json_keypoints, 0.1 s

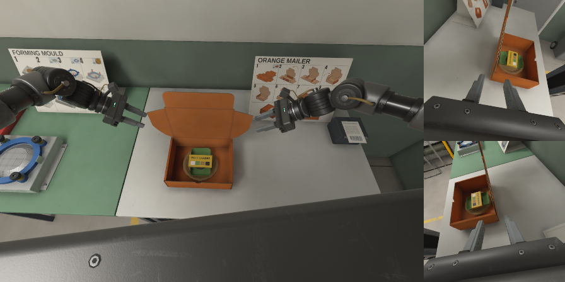R 501 -233 209, 15 75 -64, 98 -20 0, 41. L 573 205 209, -10 -76 -64, -99 12 0, 40. Base. Head -7 60. Camera 116 -8 791, 49 -6 -87, -12 -99 0
{"right": {"points": [482.2, -323.2, 286.1, 470.5, -226.8, 209.2, 530.5, -238.8, 209.5]}, "left": {"points": [584.2, 295.9, 286.6, 543.2, 208.5, 209.4, 602.3, 201.1, 209.4]}, "base": [0.0, 0.0, 0.000], "head": [-0.120, 1.050]}

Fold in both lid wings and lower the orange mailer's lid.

{"right": {"points": [484.9, -318.4, 284.5, 472.5, -222.0, 207.7, 532.5, -233.7, 207.7]}, "left": {"points": [584.7, 290.9, 284.9, 543.0, 203.7, 207.8, 602.0, 196.0, 207.5]}, "head": [-0.122, 1.048]}
